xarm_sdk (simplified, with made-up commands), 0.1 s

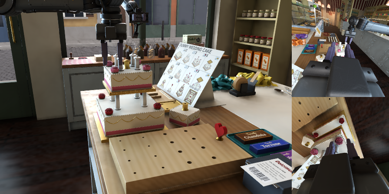R 250 -299 1034, -1 1 -100, -100 -9 0, 40. L 310 73 1172, 12 -99 4, -99 -12 -2, 33. Base. Camera 407 -1111 1182, -5 95 -32, 100 6 0
right.set_servo_cartesian([250.1, -299.0, 1033.6, 179.7, 0.3, -84.6])
right.set_gripper_position(359)
left.set_servo_cartesian([310.1, 72.8, 1171.9, -25.2, -87.7, 122.2])
left.set_gripper_position(300)
base.move(0.0, 0.0, 0.0)

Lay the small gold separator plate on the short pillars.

right.set_servo_cartesian([249.5, -298.0, 1033.2, 179.7, 0.4, -84.6])
left.set_servo_cartesian([309.6, 73.7, 1171.6, -25.0, -87.7, 121.9])
base.move(-7.0, 12.8, -1.8)
